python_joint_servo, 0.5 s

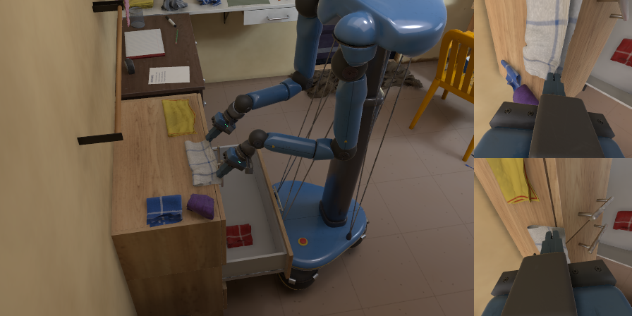R joints -25 -8 106 -19 -60 118, 505 -89 829, 67 0 -75, -75 0 -67, 2. L joints -18 -13 110 -15 -57 -68, 490 130 827, 67 0 -74, -74 0 -67, 1. Torso joints 691. Base. Camera 643 1333 2124, -13 -70 -71, -98 17 1
right.servo_j([-0.428, -0.144, 1.846, -0.324, -1.041, 2.064])
right.gripper.move(0.002)
left.servo_j([-0.319, -0.227, 1.911, -0.256, -0.988, -1.189])
left.gripper.move(0.001)
torso.move(0.691)
base.move(0.000, 0.000, 0.000)

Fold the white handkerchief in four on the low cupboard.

right.servo_j([-0.429, -0.146, 1.848, -0.325, -1.041, 2.066])
right.gripper.move(0.018)
left.servo_j([-0.319, -0.229, 1.912, -0.256, -0.987, -1.188])
left.gripper.move(0.018)
